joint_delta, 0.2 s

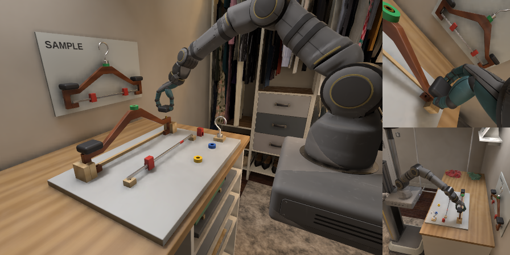R joints 16 41 1 77 17 28 -28, 633 -116 981, -1 0 -100, 100 -1 -1, 42, tips 13 12 104, 18 65 105, 4 66 105. Torso joints 580. Base. Camera 163 520 1166, 45 -83 -33, -88 -48 0

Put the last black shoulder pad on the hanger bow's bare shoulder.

R521541515467508492475485t501512499i500492499m500497499 B500500500
